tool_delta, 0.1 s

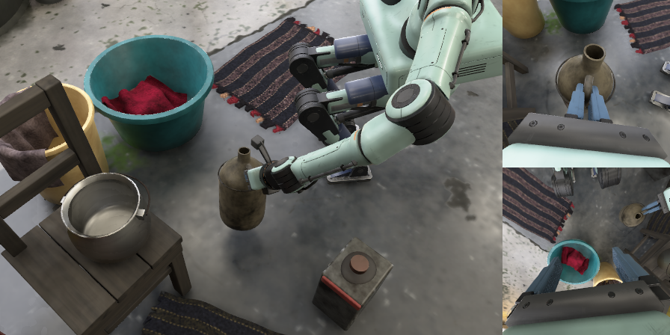R -28 504 1001, 0 100 0, 5 0 -100, 94. L 11 907 660, -36 76 54, 90 12 43, 14. Camera 1218, 1 80 60, 100 -1 0

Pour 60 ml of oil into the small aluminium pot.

R500500500 L475474438518487499486
